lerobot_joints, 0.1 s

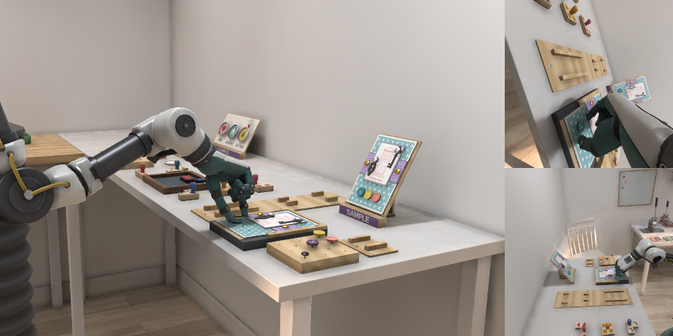R joints 8 13 106 0 -70 -19, 493 -349 44, 10 -41 -91, 97 24 0, 19, tips 15 23 124, 15 71 126, 6 43 74, -10 41 65, -22 39 59. Torso joints 354. Base. Camera -246 -1261 379, 64 74 -20, 76 -65 1
{"j1.pos": 8.3, "j2.pos": 13.3, "j3.pos": 105.9, "j4.pos": 0.3, "j5.pos": -70.5, "j6.pos": -18.9, "grip.pos": 20, "thumb_x.pos": 14.6, "thumb_y.pos": 22.8, "thumb_z.pos": 124.5, "index_x.pos": 15.4, "index_y.pos": 70.9, "index_z.pos": 125.6, "middle_x.pos": 6.4, "middle_y.pos": 43.4, "middle_z.pos": 73.8, "ring_x.pos": -9.8, "ring_y.pos": 40.7, "ring_z.pos": 65.4, "little_x.pos": -21.6, "little_y.pos": 39.2, "little_z.pos": 59.0, "t1.pos": 354.4, "forward.pos": 0.0, "left.pos": 0.0, "turn_left.pos": 0.0}

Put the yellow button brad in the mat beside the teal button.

{"j1.pos": 8.3, "j2.pos": 17.0, "j3.pos": 108.0, "j4.pos": 4.5, "j5.pos": -70.8, "j6.pos": -17.2, "grip.pos": 20, "thumb_x.pos": 14.8, "thumb_y.pos": 22.6, "thumb_z.pos": 124.5, "index_x.pos": 15.4, "index_y.pos": 69.9, "index_z.pos": 125.6, "middle_x.pos": 6.3, "middle_y.pos": 43.5, "middle_z.pos": 74.2, "ring_x.pos": -9.9, "ring_y.pos": 39.9, "ring_z.pos": 65.5, "little_x.pos": -21.3, "little_y.pos": 39.2, "little_z.pos": 59.1, "t1.pos": 354.5, "forward.pos": -0.1, "left.pos": 0.0, "turn_left.pos": 0.0}
